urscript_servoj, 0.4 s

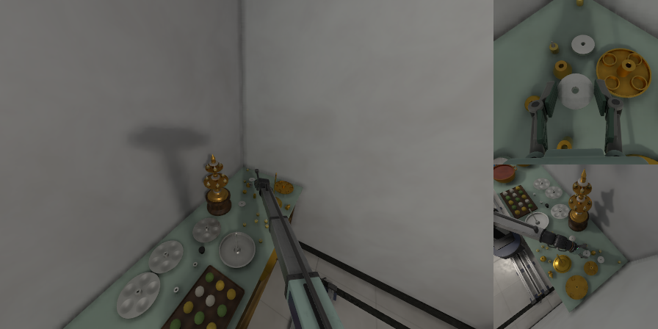R joints -37 79 235 235 13 -30 163, 900 678 71, 53 55 -64, 72 -70 0, 53. Torso joints 699. Base. Camera 31 217 908, 71 43 -56, 52 -85 0
servoj([-0.6488, 1.3854, 0.235, 0.235, 0.2301, -0.5319, 2.8465])
rq_move(116)
set_torso([0.699])
set_base([0.000, 0.000, 0.0000])

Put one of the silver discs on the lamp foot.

servoj([-0.6503, 1.4897, 0.205, 0.205, 0.1830, -0.6330, 2.9045])
rq_move(143)
